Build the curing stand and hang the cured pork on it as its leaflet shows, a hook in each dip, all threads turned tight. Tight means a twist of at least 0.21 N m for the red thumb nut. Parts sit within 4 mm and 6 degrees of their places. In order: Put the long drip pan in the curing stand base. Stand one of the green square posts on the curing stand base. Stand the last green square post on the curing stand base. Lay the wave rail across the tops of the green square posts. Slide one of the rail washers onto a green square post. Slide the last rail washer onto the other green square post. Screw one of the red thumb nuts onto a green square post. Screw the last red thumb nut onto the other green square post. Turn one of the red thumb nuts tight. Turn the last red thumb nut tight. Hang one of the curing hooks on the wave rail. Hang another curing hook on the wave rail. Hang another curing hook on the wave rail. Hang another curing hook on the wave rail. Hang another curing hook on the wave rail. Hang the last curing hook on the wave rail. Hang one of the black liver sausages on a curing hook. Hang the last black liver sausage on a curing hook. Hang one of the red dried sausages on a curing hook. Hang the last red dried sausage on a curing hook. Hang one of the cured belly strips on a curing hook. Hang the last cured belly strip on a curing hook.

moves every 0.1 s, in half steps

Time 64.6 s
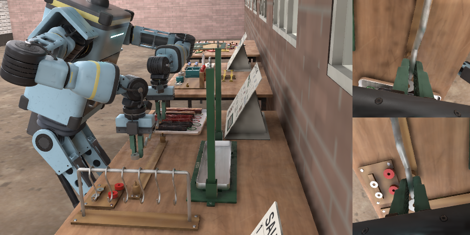C517 R465614527500600500599500485010e401533494 L480613626500600501401500516009e506548697

R542412495 L541412494e510442508
R545404493 L545404493e509436506
R547402492 L545400493
R547402492e540506501 L545400493
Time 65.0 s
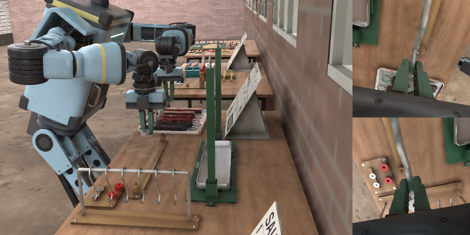C517 R476593526500600500599500485010e405534494 L490591624500600501401500516009e508535698

R545402493497500499500e549504503 L547400492
R548400494e557504505 L547400492
R546402495 L545400493
R547402492 L544402492
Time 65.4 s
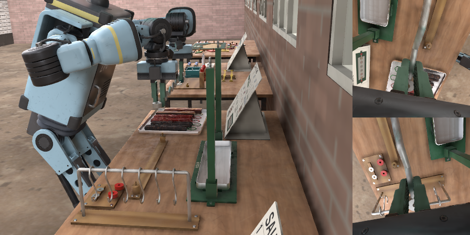C517 R485571524500600500599500485010e417535494 L500570622500600501401500516009e507523698

R545404493e567490513 L544404492
R542412495e563476515 L542412493
R537422496e548458513 L536422494e489444490
R539428495e538442512 L538428493e485438491
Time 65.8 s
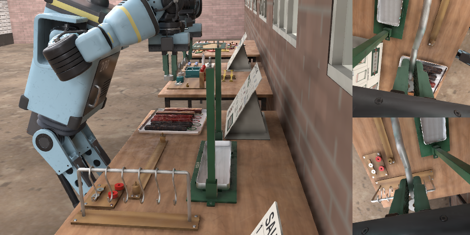C517 R494552523500600499599500484010e430530497 L509551621500600501401500516009e506512696

R550426493e541430517 L549426491e481438481
R561434493e548434525 L560434491500498500500e479444478
R572450491e554450530 L569450490e483460468
R572472491e551464530 L569470490
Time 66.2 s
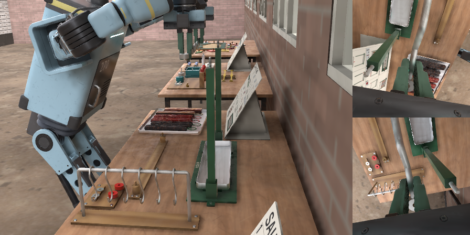C517 R507538521500600499599500485010e440517502 L521537619500600500401499516009e502501690

R563488492e545474527 L560488491
R546496495e530482519 L544496494
R522500498e515490509 L521498496
Re503498501
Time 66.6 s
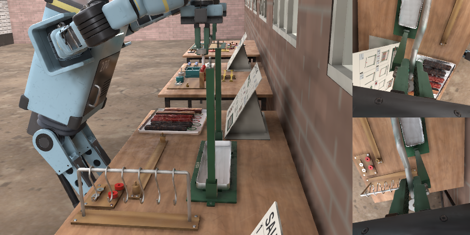C517 R516536520500600499599500485010e447512506 L531535617500600500401500516009e501500685

R500502500 L499502498
hold
R506502501 L504500500
R515502502 L516500499
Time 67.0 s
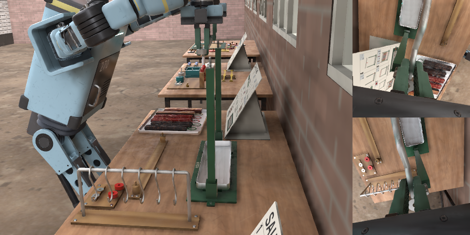C517 R517537519500600499599500485010e447512507 L531535617500600500401500516009e501500685

R523502500e516488511 L522502498
R526504500 L525502499
R521504499 L521502499500500500500
R512508500500500500500 L511506498
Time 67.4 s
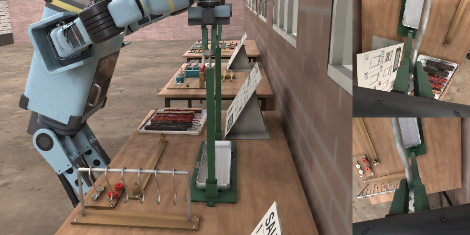C517 R521537519500600500599500485010e450511509 L535535617500600500401500516009e500501682

R503506501 L502504499
R498506501e490482499 L499504498e503500501
R498506501e490480499 L499506498e502506499
R500504500e494494499 L499506498
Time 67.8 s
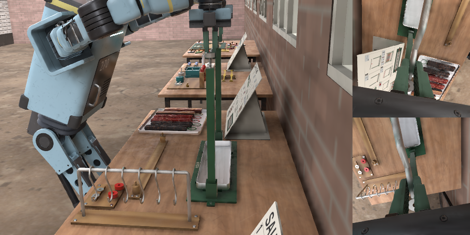C517 R522539519500600500599500485010e449509509 L536537617500600500401500516009e500502682

R501510502e499506498 L498510501
R501506502e499502498 L500506500
R498512501e499504498 L498512501
L499502498
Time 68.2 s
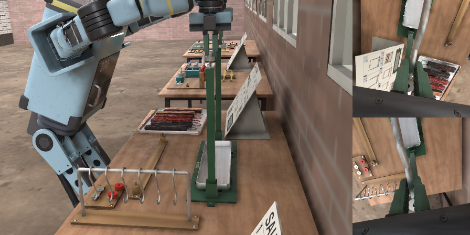C517 R522541519500600500599500485010e449510509 L536539617500600500401500516009e501503683

hold
hold
hold
R501508502 L500508500
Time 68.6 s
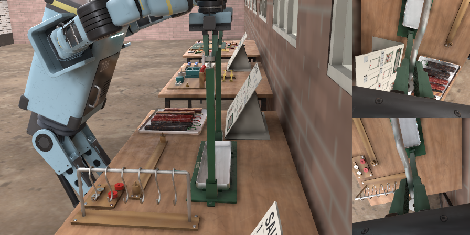C517 R522541519500600500599500485010e449510509 L536539617500600500401500516009e501503682

R501516502 L500518500
R501520502 L500520500
R498518501 L497516499
R498514501 L497514499
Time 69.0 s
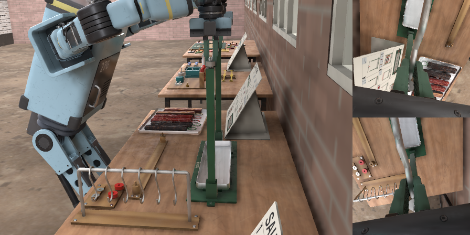C517 R522545519500600500599500485010e448511508 L536543617500600501401500516009e502505683

R500510500 L499512498
R501506502
hold
hold
hold
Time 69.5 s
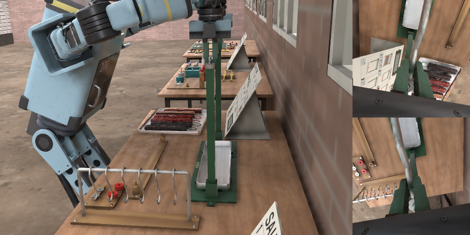C517 R522546519500600499599500485010e448512508 L536544617500600500401500516009e502506684

R500504500500500500520 L500502500500500500520
hold
R500502500 L500502500
hold
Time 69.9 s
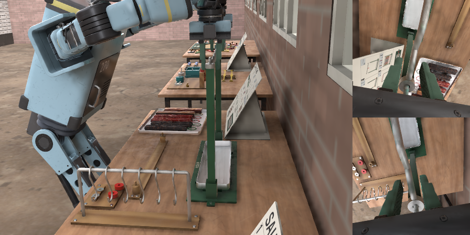C517 R522547519500600499599500485030e448512507 L536545617500600500401500516029e502506684

R498482501 L500484500
R498454501500502500500 L501456502
R485444507500510500503 L501432516502492499500
R467458518501524502500 L501424537500482500500e490456513
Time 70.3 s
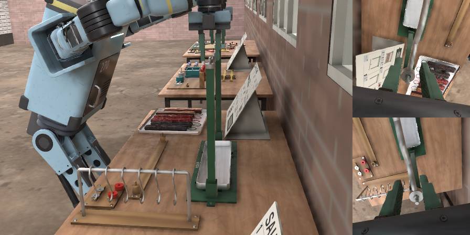C517 R522540520500600499599499483030e448509508 L536538617500600500401500515029e501503683

R452478525501534502500 L503426555500472500500e489454535
R447494528500538500500 L504436568500466500500e488452550
R445506529500540500500 L501456574500462500500e490462565
R445506529500540500500 L496474578500462500500e489466577
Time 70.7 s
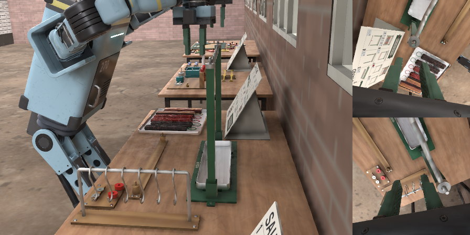C517 R510537526501600499590499456033e441510504 L537523632500600500401500490029e499493694

R445508529501538502500 L486498581500462500500e489474589
R447510528501538502500 L479520584500462500500
R449516524501538502500 L475540586500464500500
R453518519501538502500 L472552585500464500500
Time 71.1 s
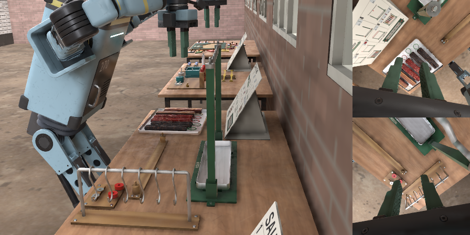C517 R499539532501600499573499432033e433511500 L533527650501600500407501462029e497491715

R455524514501540502500 L470558584500464500500e482520600
R455528511501540502500 L467558584500466500500e474518596
R458532507500538500500 L464558583500466500500
R462538502500538500500 L464560583500464500500
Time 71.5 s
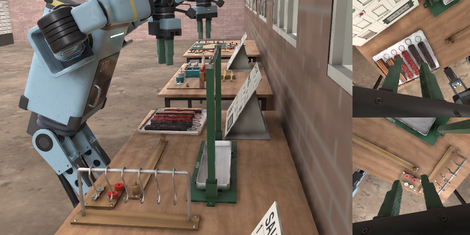C517 R490544534500600500553500415033e426515497 L527538666501600500419501442029e492496736

R465542496501538502500 L466562582498464501500
R467548492501538502500 L467564584498464501500
R468552489500538500500 L466562582501464502500
R470556486500538500500 L464562579501464502500
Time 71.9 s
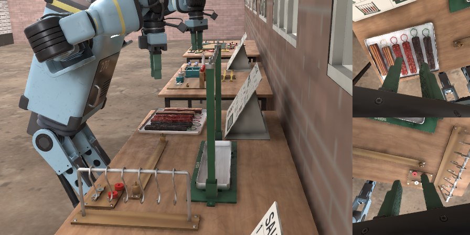C517 R482555533500600500524500403033e418520495 L519553686500600500440500420029e484505754

R472560482501540502500 L464564579500464500500
R475562482500540500500 L462564580500464500500
R475562482500538500500 L462564580500462500500
R472562482500538500500 L463564577500464500500
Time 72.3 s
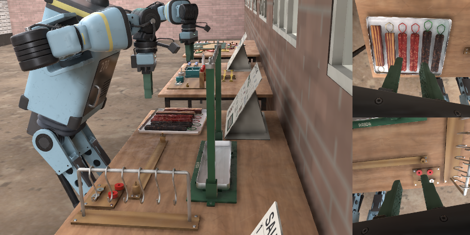C517 R476569529500600500494500400033e408526494 L511567703501600499465500406029e471515769

R471560480500538500500 L466558568500468500500
R472560482500538500500 L473544552501474502500
R472558482500538500500 L482528532501484502500
R472554482500538500500 L494512513
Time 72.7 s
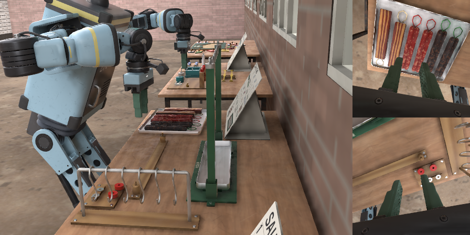C517 R470582525500600500466500406033e399530494 L506577715500600500483500401029e460523777

R469552484500538500500 L499504503500498500500
R467552485500538500500e459514506
R467548485500540500500e459518509 Le501494502
R466544486500540500500 L500498500
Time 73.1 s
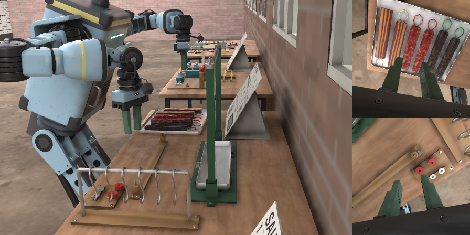C517 R463593522500600500440500420033e391533495 L506578715500600499484499401029e460523777

R466542486500538500500
R461544486501538502500
R462540488500538500500
R460536489500538500500
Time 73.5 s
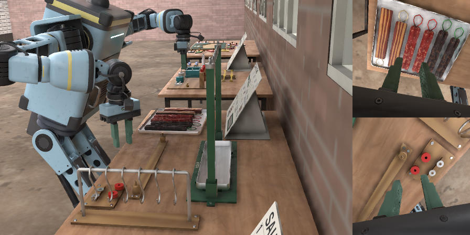C517 R455602519500600500420500440033e382534497 L506578715500600499484499401029e460522777

R459534490500538500500e456510513
R459532490500538500500e456512516
R459532490500540500500e457508517
R457532491500540500500e455504518
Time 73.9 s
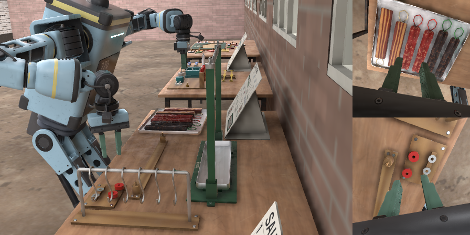C517 R446609517500600500406500466033e372536501 L506577715500600499484499401029e460522777

R457532491500538500500e460504520
R459530490500538500500e459506521
R459540490500536500500
R461556491500534500500
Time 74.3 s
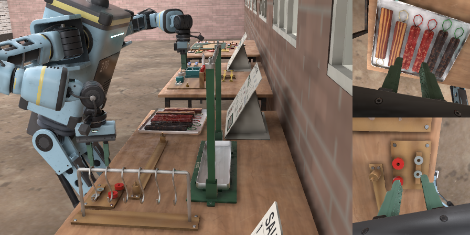C517 R436617515500600500400500494033e364537505 L506578715500600499484499401029e460522777

R470566493498526501500
R485564495498514501500e526486484
R496546498e534478479
R500522500
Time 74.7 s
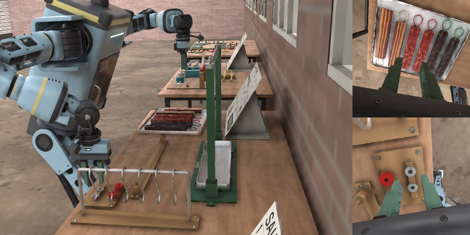C517 R432630514500600499400500506033e367534503 L506577715500600500484500401029e460522777

hold
hold
R500514500e514490492
R501530497e533488485
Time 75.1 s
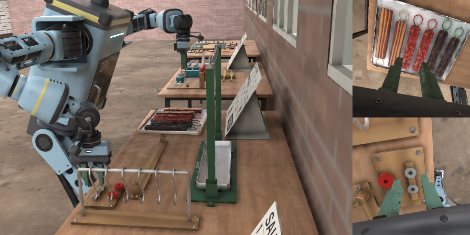C517 R432631514500600499400500506033e369533502 L506578715500600499484499401029e460522777

R501536497500502500500e536486482
R501532497e536490485
R499526498e529496489
R500520500e524500493
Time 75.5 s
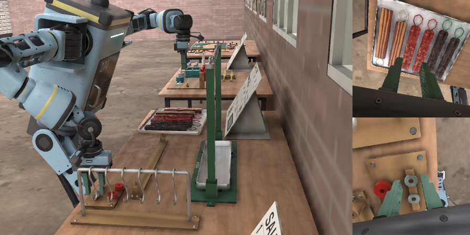C517 R432638513500600499400500507033e377532498 L506578715500600500484500401029e460522777

R500512500e516498495
hold
hold
R500500500500500500467
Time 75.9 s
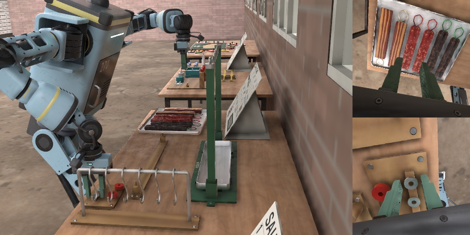C517 R432640513500600499400500507033e379531498 L506578715500600500484500401029e460522777

hold
hold
hold
R500496500
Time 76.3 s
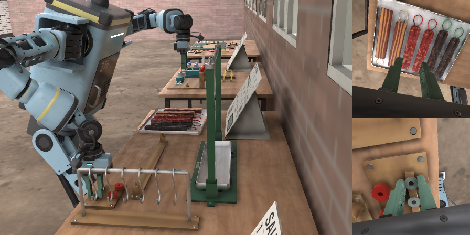C517 R432640513500600499400500507021e379531498 L506578715500600499484499401029e460522777

R500478500
R504458500e478480506
R513442499500498500500e476478507
R521438499e475488508
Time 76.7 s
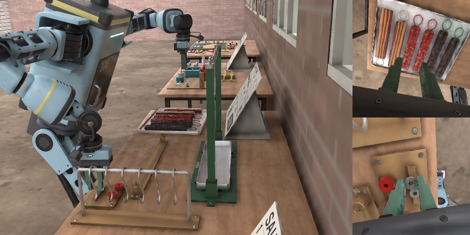C517 R434632513500600499400500506021e375528499 L506577715500600499484499401029e460522777

R525446499500496500500
R525458499
R516476499
hold
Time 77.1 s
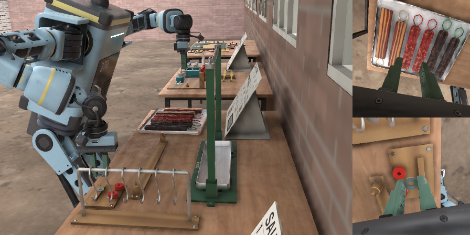C517 R438623513500600499400500505021e373528500 L506578715500600500484500401029e460522777

hold
hold
R515478498500498500500
R533454496500496500500
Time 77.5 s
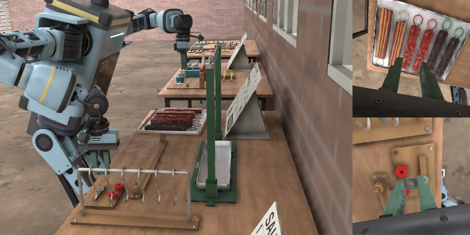C517 R441619513501600499400501504021e373528500 L506578715500600500484500401029e460522777

R549432496500496500500
R558420495500494500500
R561414493500494500500
R563412492500494500500
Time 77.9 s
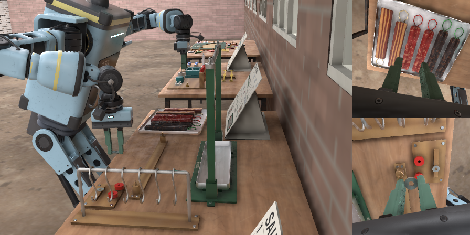C517 R451604511501600499400501501021e378528498 L506578715500600500484500401029e460522777

R561412493501494502500
R560412491499494503500
R560412491498494501500
R560410491500494500500
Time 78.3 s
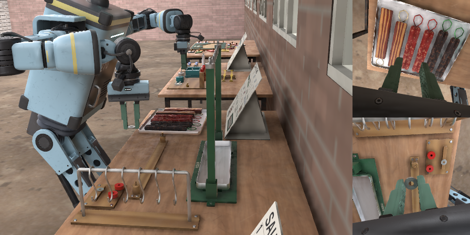C517 R466582509500600499400500496021e388529495 L506578715500600500484500401029e460522777

R559412492500494500500
R558410491500494500500
R559410489500494500500
R559410489500494500500
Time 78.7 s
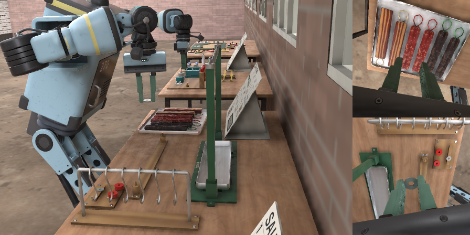C517 R479563507500600500400500492021e403528494 L506578715500600500484500401029e460522777

R559410489497494499500e577478502
R560410491497494499500e578470508 Le501506502
R565414495499494498500e584468514
R571426501500492500500e584460521 Le501508502
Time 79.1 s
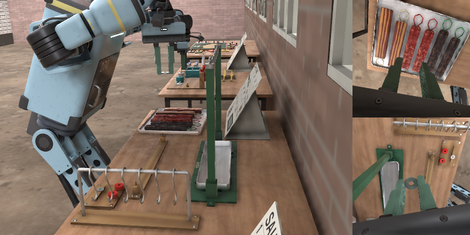C517 R492544506500600500401500487021e420523495 L506578715500600500484500401029e460523777

R581430506500490500500e584444530 Le501500502
R589442511497490499500e585438539
R594460515497490499500e579444545
R591474515499492498500e574448548
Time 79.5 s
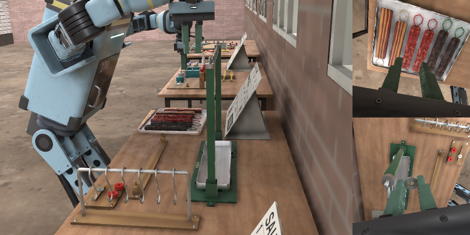C517 R511532508500600500402500479021e439510503 L506577715500600500484500401029e460523777

R577496507499494498500e558466542
R557518498e541488529
R530520496
R511506498
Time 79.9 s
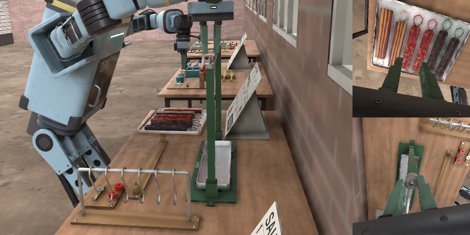C517 R521534508500600499403500478021e449506509 L506578715500600500484500401029e460523777

hold
hold
R498504508
R497508514
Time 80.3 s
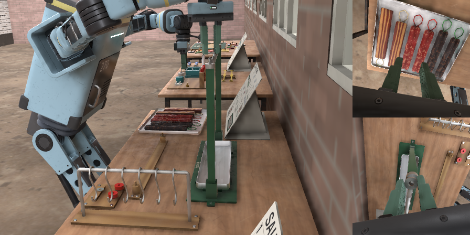C517 R521535509500600499403500478021e448506509 L506578715500600500484500401029e460523777

R497508514
R498506513502500499500
R498506508
R499508503
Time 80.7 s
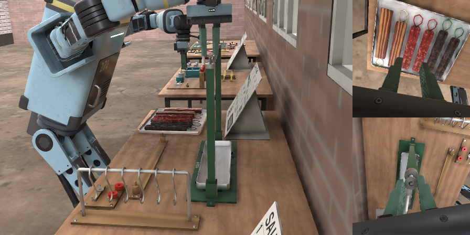C517 R521536511501600500403501478021e448507508 L506578715500600500484500401029e460523777

R500510500
R500508500
R500508500
R500508500
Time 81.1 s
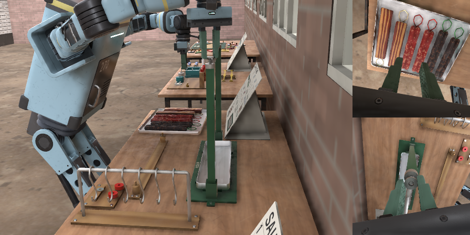C517 R521538512501600500403501478021e447508508 L506578715500600500484500401029e460523777

R500510500
R500510500
R500512500
R500510500
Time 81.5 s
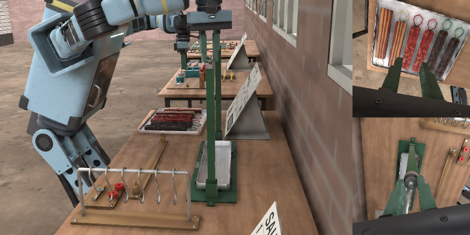C517 R521540511501600500403501478021e447509507 L506578715500600500484500401029e460523777

R500506500
hold
hold
R500500500500500500512
hold
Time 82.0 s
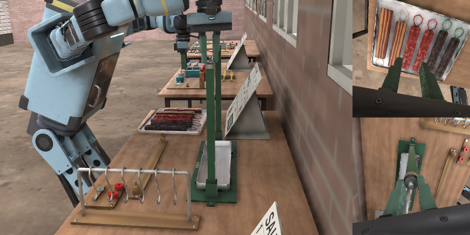C517 R521541511501600500403501478022e447509507 L506578715500600500484500401029e460523777

hold
hold
R500496500
R497472502
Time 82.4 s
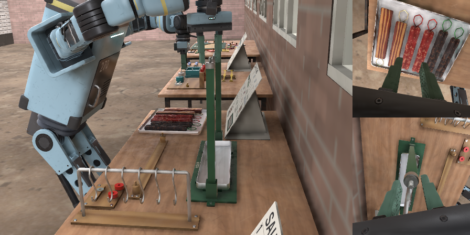C517 R521540511501600500403501478033e447509507 L506578715500600500484500401029e460523777

R490452511500502500500
R464470534500504500500
R437504558498506501500e453502473
R423526566501508502500
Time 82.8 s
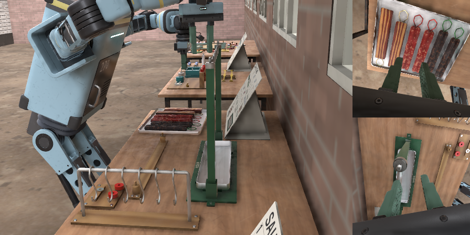C517 R514535518501600499402501480033e442508505 L506578715500600499484499401029e460523777

R421536563501508502500
R423550550501508502500
R423564535501508502500
R427576514503508501500
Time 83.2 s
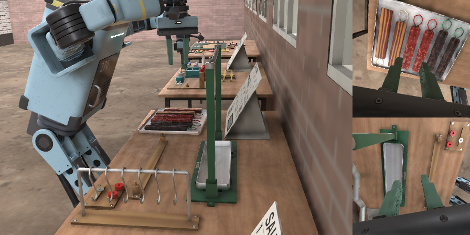C517 R497545529501600499401500486033e430514499 L506578715500600499484499401029e460523777

R433582494503506501500
R439586481501506502500
R444588473501504502500
R444590471500504500500
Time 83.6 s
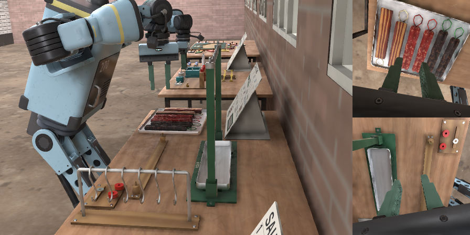C517 R484564526500600499400500490033e415523494 L506578715500600499484499401029e460523777

R447588471500504500500
R447586471500504500500
R447586471501504502500
R446586472502506499500
